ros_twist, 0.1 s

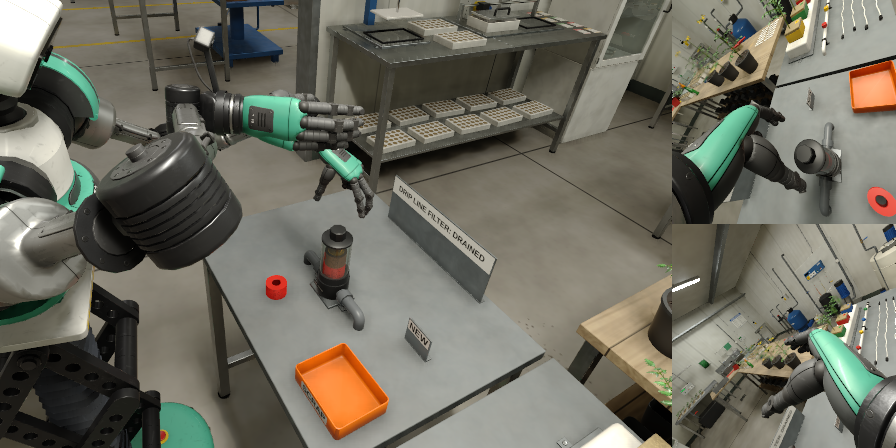R 476 -56 596, 92 36 -14, 38 -91 15, 96, tips 15 -12 123, 21 106 124, 4 106 125, -13 107 122, -28 104 102. L 574 105 284, 0 -1 -100, -73 68 -1, 96, tips 15 11 123, 23 -103 125, 6 -105 125, -10 -40 66, -21 -39 60. Base. Camera 241 -728 910, 29 74 -61, 95 -31 8

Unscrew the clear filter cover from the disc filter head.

right_twist: {linear: {x: 0.000, y: 0.000, z: 0.000}, angular: {x: 0.00, y: 0.00, z: 0.00}}
right_gripper: {position: 0.096}
right_thumb: {thumb_x: 0.000, thumb_y: 0.000, thumb_z: 0.000}
right_index: {index_x: 0.000, index_y: 0.000, index_z: 0.000}
right_middle: {middle_x: 0.000, middle_y: 0.000, middle_z: 0.000}
right_ring: {ring_x: 0.000, ring_y: 0.000, ring_z: 0.000}
right_little: {little_x: 0.000, little_y: 0.000, little_z: 0.000}
left_twist: {linear: {x: 0.007, y: 0.007, z: -0.057}, angular: {x: 0.00, y: 0.00, z: 0.00}}
left_gripper: {position: 0.078}
left_thumb: {thumb_x: 0.001, thumb_y: -0.011, thumb_z: 0.004}
left_index: {index_x: 0.009, index_y: 0.024, index_z: -0.004}
left_middle: {middle_x: 0.000, middle_y: 0.023, middle_z: 0.000}
left_ring: {ring_x: 0.000, ring_y: 0.000, ring_z: 0.000}
left_little: {little_x: 0.000, little_y: 0.000, little_z: 0.000}
cmd_vel: {linear: {x: 0.000, y: 0.000}, angular: {z: 0.00}}
